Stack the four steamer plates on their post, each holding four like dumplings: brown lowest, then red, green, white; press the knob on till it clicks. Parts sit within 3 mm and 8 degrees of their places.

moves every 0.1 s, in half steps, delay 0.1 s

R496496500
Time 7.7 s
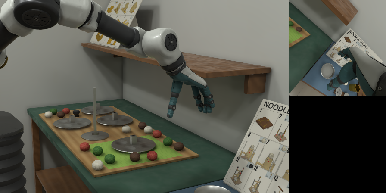C512 R532562508500600500584500554096t515488623i521606624m504606625r487607622l472604602e442488462

R496490500
R494474500e498482500
R494456500500500498500e496462502
R496442500e496444506
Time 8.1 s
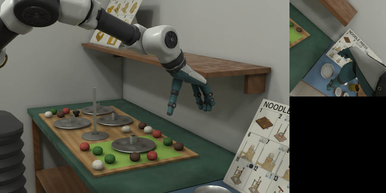C512 R532559508500600500584500554096t515488623i521606624m504606625r487607622l472604602e442487463

R494444500e499442512
R496452500e501446514
R498456502e503450512
R498460502e503454510
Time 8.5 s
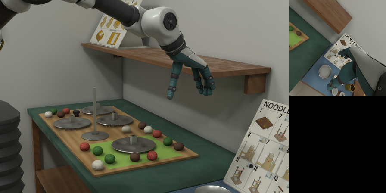C512 R532548508501600500584499554096t515488623i521606624m504606625r487607622l472604602e441475465

R496466502e505458508
Re506474504
R496494500500500500500
hold
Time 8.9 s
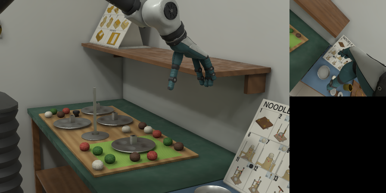C512 R532543508501600500584499554096t515488623i521606624m504606625r487607622l472604602e442466467

hold
hold
hold
hold
Ri501500500m501500500r500484501l500495502
